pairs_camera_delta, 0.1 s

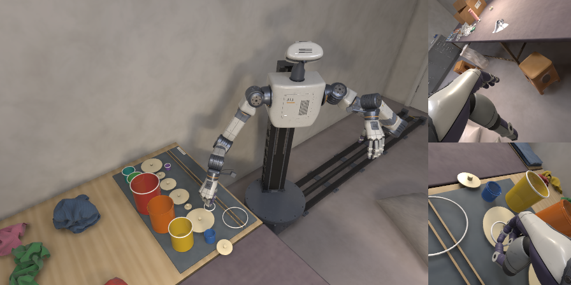R -13 310 1517, 6 76 65, -46 60 -65, 0, tips 18 38 106, 19 51 108, 7 44 64, -10 43 56, -22 42 51. L 716 27 1411, 2 78 62, -4 -62 78, 96, tips 15 12 123, 21 -106 124, 4 -106 125, -13 -107 122, -28 -104 102. Base. Camera 1253, -2 -78 -62

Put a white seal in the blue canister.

R: position x=+1 y=+27 z=-48 rotation rx=+0.1 ry=-0.9 rz=-2.5 thumb thumb_x=+1 thumb_y=+4 thumb_z=-2 index index_x=+1 index_y=-4 index_z=-3 middle middle_x=+0 middle_y=+0 middle_z=+0 ring ring_x=+0 ring_y=-1 ring_z=+0 little little_x=+1 little_y=+0 little_z=+0 | L: position x=+0 y=+0 z=+0 | base forward=+0 left=+0 turn_left=+0.0
